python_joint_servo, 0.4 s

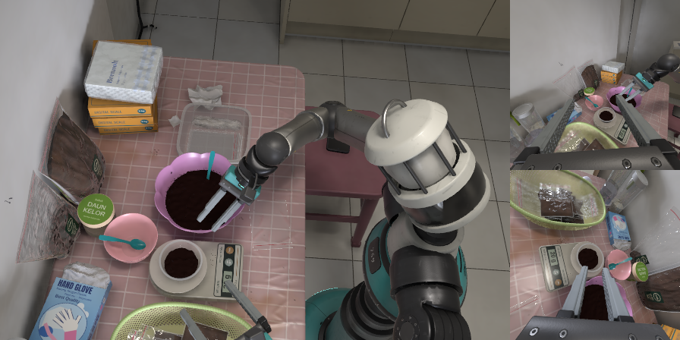R joints 28 47 -26 133 -127 82 -20, 412 -113 180, 54 39 -75, 84 -36 41, 27. L joints 23 41 14 134 -93 78 -5, 391 133 362, 58 -76 -31, -79 -61 3, 80. Torso joints 152. Camera 358 458 1326, -3 -53 -85, -100 -4 6
right.servo_j([0.484, 0.824, -0.450, 2.329, -2.224, 1.424, -0.355])
right.gripper.move(0.027)
left.servo_j([0.399, 0.717, 0.239, 2.333, -1.618, 1.358, -0.093])
left.gripper.move(0.080)
torso.move(0.152)

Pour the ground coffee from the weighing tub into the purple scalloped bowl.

right.servo_j([0.563, 0.680, -0.742, 2.278, -2.454, 1.539, -0.437])
left.servo_j([0.398, 0.717, 0.239, 2.333, -1.617, 1.358, -0.095])
